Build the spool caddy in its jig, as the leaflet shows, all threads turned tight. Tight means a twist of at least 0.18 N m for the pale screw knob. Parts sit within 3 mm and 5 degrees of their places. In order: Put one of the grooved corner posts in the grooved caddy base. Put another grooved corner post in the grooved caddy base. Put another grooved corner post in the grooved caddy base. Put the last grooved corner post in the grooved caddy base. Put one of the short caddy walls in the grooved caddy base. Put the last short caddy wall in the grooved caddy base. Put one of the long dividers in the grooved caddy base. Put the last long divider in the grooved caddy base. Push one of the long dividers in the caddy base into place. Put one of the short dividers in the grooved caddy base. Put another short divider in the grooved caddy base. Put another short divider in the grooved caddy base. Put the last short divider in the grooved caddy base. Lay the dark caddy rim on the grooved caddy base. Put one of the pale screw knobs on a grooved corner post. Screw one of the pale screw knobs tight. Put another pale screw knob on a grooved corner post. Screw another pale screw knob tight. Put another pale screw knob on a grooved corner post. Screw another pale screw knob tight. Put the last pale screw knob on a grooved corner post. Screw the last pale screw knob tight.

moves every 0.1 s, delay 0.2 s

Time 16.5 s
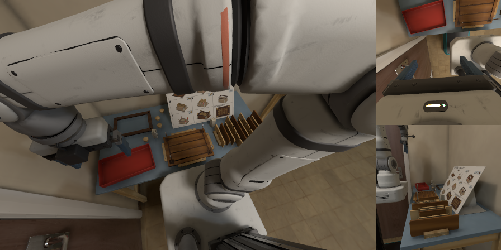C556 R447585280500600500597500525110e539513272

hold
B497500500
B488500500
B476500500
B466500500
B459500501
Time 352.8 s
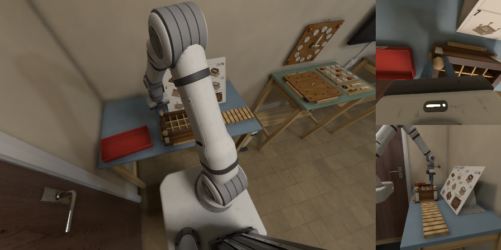C556 R461660376500600500595500531029e495532324

R500499500500554500500
R500499500501553500500
R500499500500554500500
R500499500500554500500
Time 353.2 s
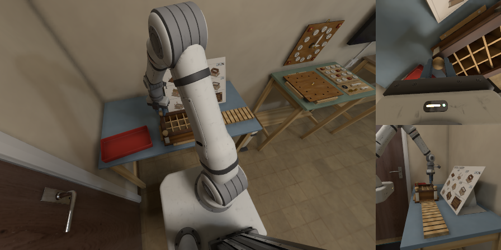C556 R461660376501600500587499450029e495532324

R500499500500554500500
R500499500500554500500
R500499500500554500500
R500499500500554499500
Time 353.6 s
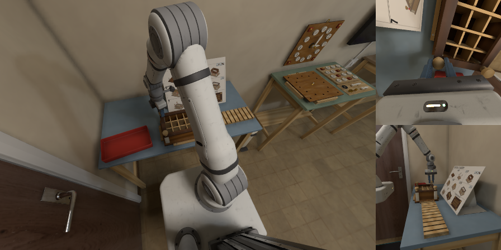C556 R461660376501600500538499408029e495532324

R500499500500553499500
R500499500501553500500
R500499500501550500500
R500499500501534500500
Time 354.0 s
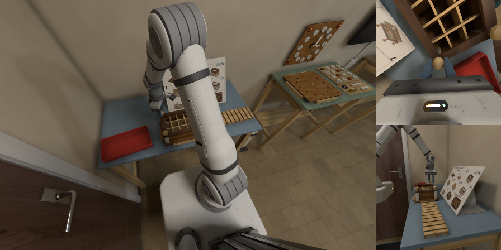C556 R461660376501600499465499406029e495532324

hold
hold
hold
R500499500500498500510
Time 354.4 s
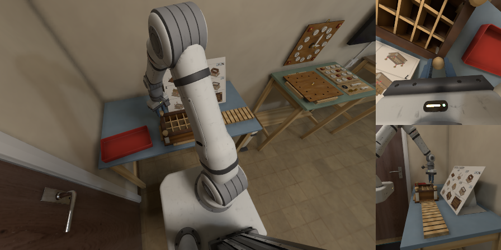C556 R461660376501600499432500427029e495532324

R500499500500493500508
R500499500500475500500
R500499500500455500500
R500500500500444500500
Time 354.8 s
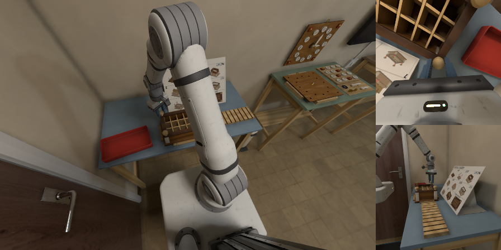C556 R461659376501600499450500413037e495532324

R500500500500442500500
R500500499500441500500
R500500500500441500500
R500500500500441500500
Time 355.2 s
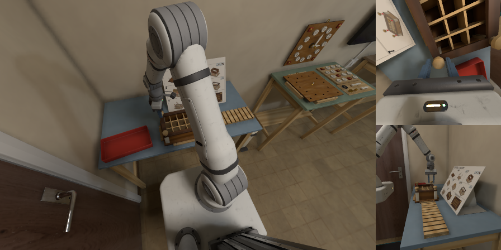C556 R461659376501600500519500402037e495532324

R500500500499441500500
R500500500499441500500
R500500500500442500500
R500500500500442500500
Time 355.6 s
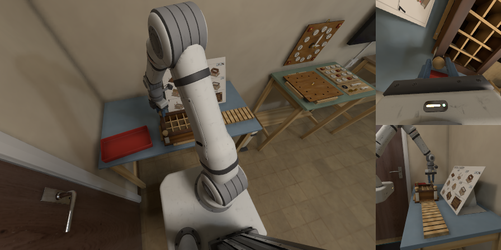C556 R461660376501600500590499456037e495532324

R500499499500441500500
R500500500500441500500
R500500500500441500500
R500500500500441500500
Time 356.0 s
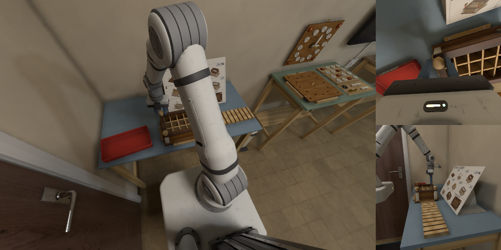C556 R461660376500600500594500535037e495532324

R500499500500441500500
R501499500500442500500
R500500500500442500500
R500500500500441500500
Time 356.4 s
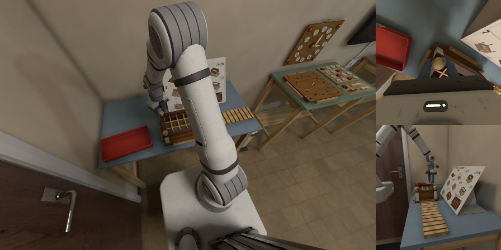C556 R461659376500600500547500588037e495532324

R500500500500441500500
R500500500500441500500
R500500500500441500500
R500500499500441499500
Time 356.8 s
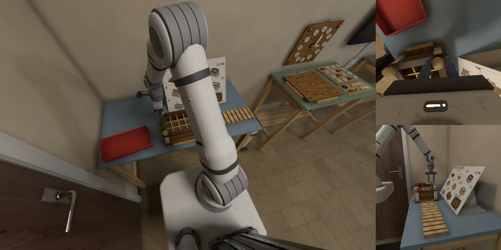C556 R461660376500600500458500591037e495532324

R500499499500441500500
R500499500500441500500
R501500500500442500500
R500500500500442500500
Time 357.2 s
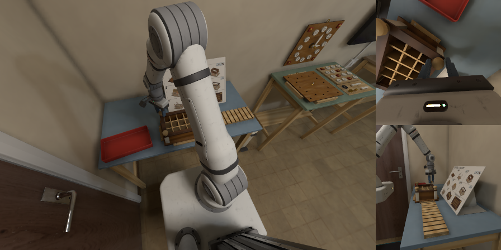C556 R461659376500600500409500541037e495532324

R500500500499445500488
R500500500500462500500
R500500500500486500500
R500500499500518500500
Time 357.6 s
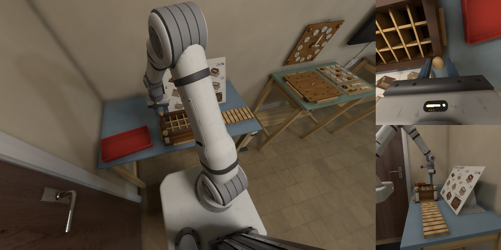C556 R461660376501600499404500471037e495532324

R500499500500543500500
R500499500500556500500
R500499500500559500493
R500499500500560500504
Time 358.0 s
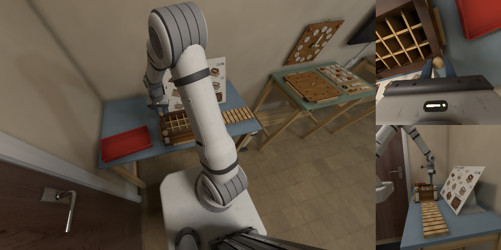C556 R461660376500600499401501516029e495532324

R500499500500560500500
R500499500500560500500
R500499500501559500500
R499499500501559499500
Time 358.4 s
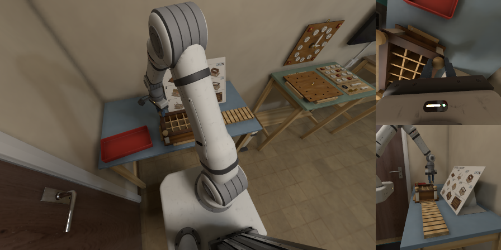C556 R461660376500600499446501584029e495532324

R499499500500559500500
R499499500500560500500
R499499500500560500500
R499499500500560500500
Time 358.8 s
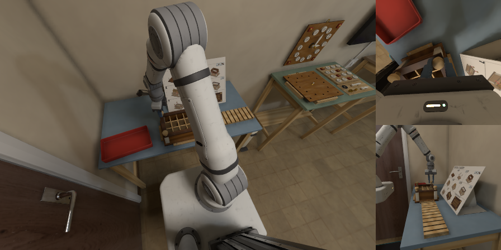C556 R461660376501600500525500597029e495532324

R499499500501559500500
R500499500501559500500
R500499500501560500500
R500499501501560500500
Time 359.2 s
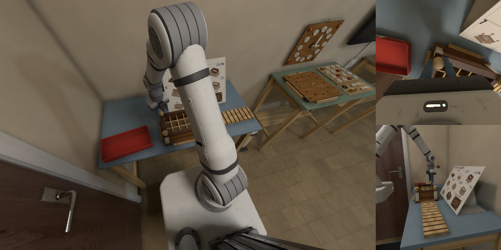C556 R461660376501600500593499538029e495532324

R500499501501560500500
R500499500500559500500
R500499500500559500500
R500499500500559500500
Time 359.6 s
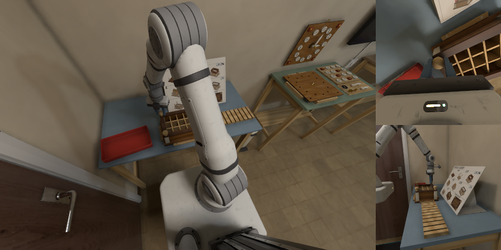C556 R461660376501600500594499467029e495532324

R500499500501560500500
R500499500501560500500
R500499500501560500500
R500499500500559500500
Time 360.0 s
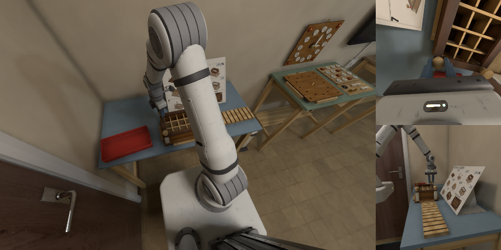C556 R461660376501600500529499404029e495532324

R500499500500559500500
R500499500501560500500
R500499500501556500500
R500499500500537500500
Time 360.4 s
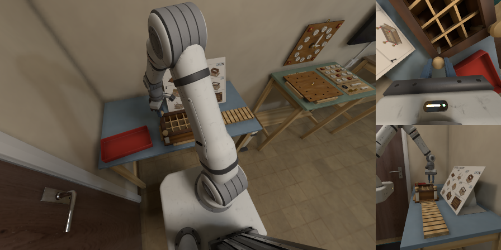C556 R461660376501600499459500409029e495533324

hold
hold
hold
hold
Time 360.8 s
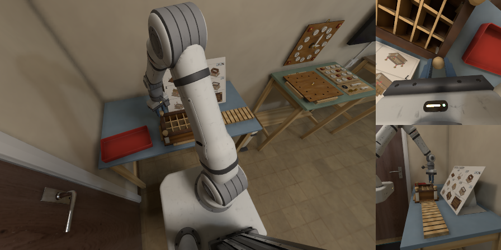C556 R461660376501600499432500427029e495533324

hold
R500498499
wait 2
R500498500500499500510
R500498500500493500507
R500498500500475500500
R500499499500455500500
R500500499500444500500
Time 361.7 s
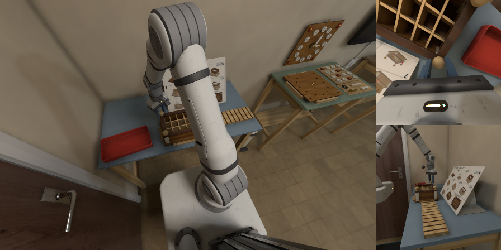C556 R461659376501600499443500418036e495532324

R500500500500441500500
R501499500500441500500
R501500500499441500500
R500500500499441500500
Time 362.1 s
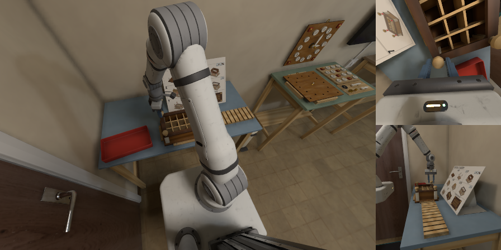C556 R461659376501600500519500402036e495532323

R500500500500441500500
R500500500500441500500
R500499499500442500500
R500500500499442500500
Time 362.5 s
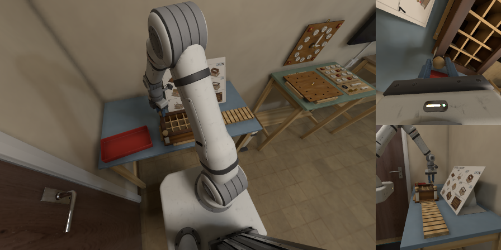C556 R461659376501600500585499447036e495532323

R500500500499441500500
R500500500500441500500
R500499500500441500500
R500499500500441500500
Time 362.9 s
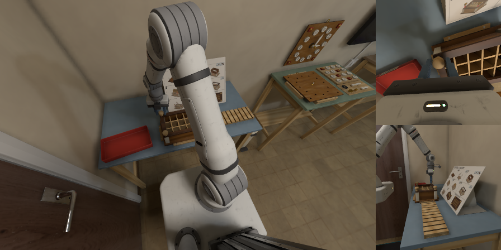C556 R461659376501600500597499525036e495532323

R500500500500441500500
R500500500500441500500
R500500499500441500500
R500499500499442500500
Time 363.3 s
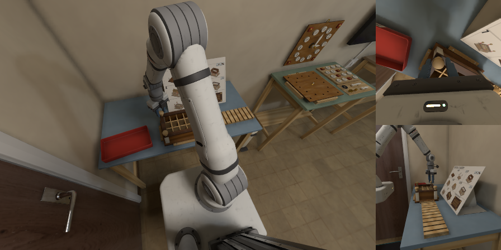C556 R461659376500600500547500588036e495532323

R500500500499442500500
R500500500500441500500
R500500499500441500500
R500499500500441500500
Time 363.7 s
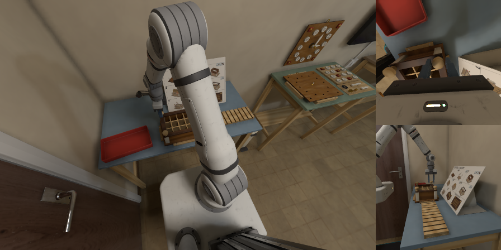C556 R461659376500600499468501595036e495532324

R500500500500441500500
R501500500500441500500
R500500499500441500500
R500499500499441500500
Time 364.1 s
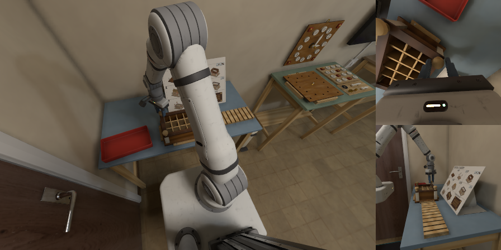C556 R461659376501600500405501532036e495532324

R500500500499445500488
R500500500500463500500
R500500500500486501500
R500499500500518500500
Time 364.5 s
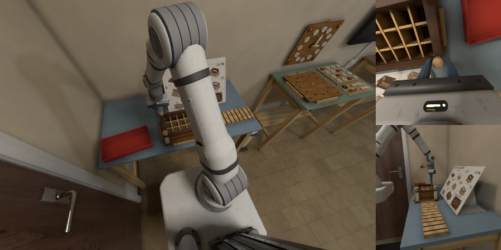C556 R461659376501600500405501470029e495532324

R500500500500543500500
R500500500501557500494
R500500500501559500500
R500499500500559500500
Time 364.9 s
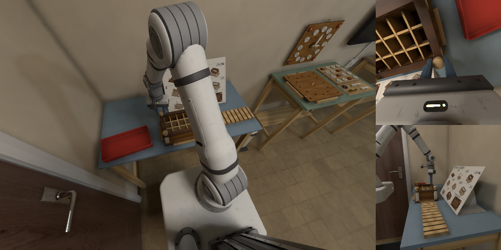C556 R461659376501600500404501527029e495532324

R500499500500560500500
R500499500500560500500
R500499500501559500500
R500499500501559500500
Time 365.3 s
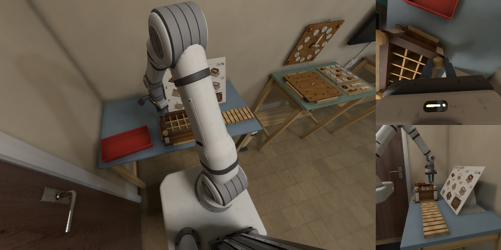C556 R461659376500600499446501584029e495532324

R500499500500560500500
R500499500500560500500
R500499500500560500500
R500499500500559500500
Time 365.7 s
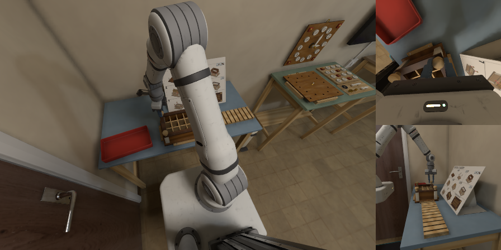C556 R461659376500600500535500594029e495532324

R500499500500559500500
R500499500501560500500
R500499500501560500500
R500499500500559500500
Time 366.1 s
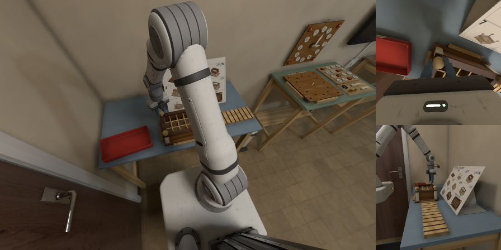C556 R461659376500600500588500547029e495532324

R500499500500559500500
R500499500500560500500
R500499500500560500500
R500499500500560500500
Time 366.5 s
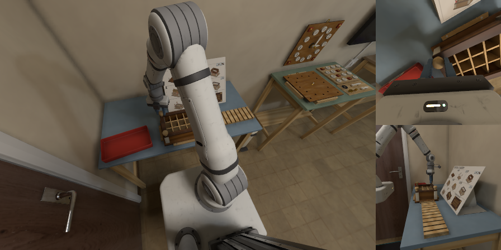C556 R461659376501600500594499467029e495532324

R500499500500559500500
R500499500500559499500
R500499500500559499500
R500499500501560500500
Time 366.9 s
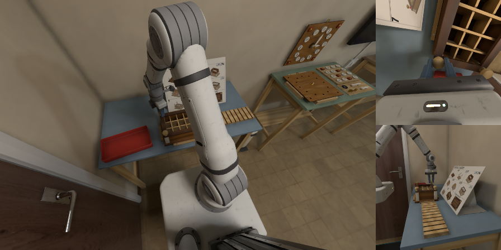C556 R461659376501600499539499408029e495532324

R500499500501560500500
R500499500501560500500
R500499500500556500500
R500499500500536500500
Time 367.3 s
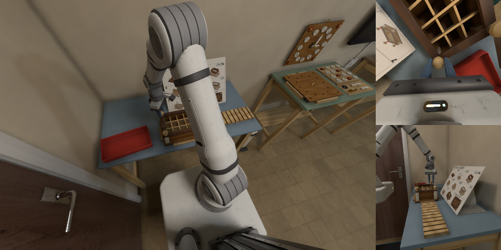C556 R461659376501600499458500409029e495532324

R500499500500515500500
hold
hold
R500499500500498500510
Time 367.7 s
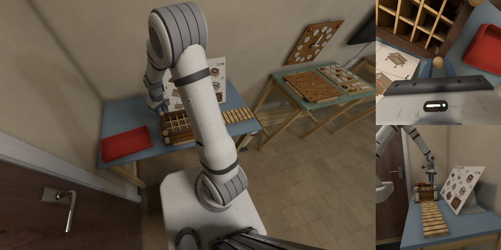C556 R461659376501600499431500427029e495532324

R500499500500493500507
R500499500500475500500
R500499500500455500500
R500500499500443500500
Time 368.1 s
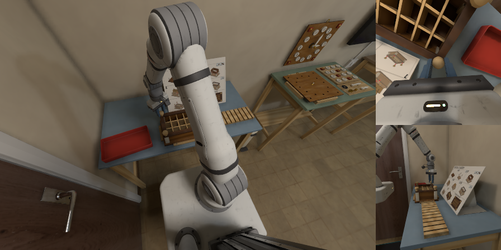C556 R461659376501600499442500418036e495532324

R500500499500441500500
R500500500500441501500
R500500500499441501500
R500500500499441500500
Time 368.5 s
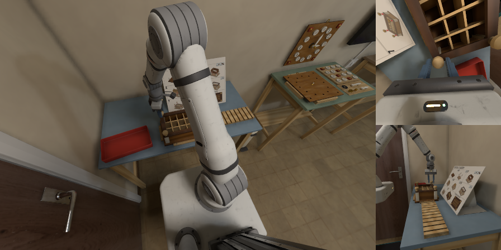C556 R461659376501600500519500402036e495532323

R500500500500442500500
R500499500500442500500
R501499500500441500500
R500500500500441500500
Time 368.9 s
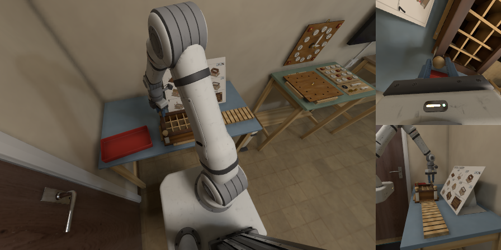C556 R461659376501600500589499455036e495532324

R500500499500441500500
R500500499499441500500
R500499500499441500500
R500500501499441500500
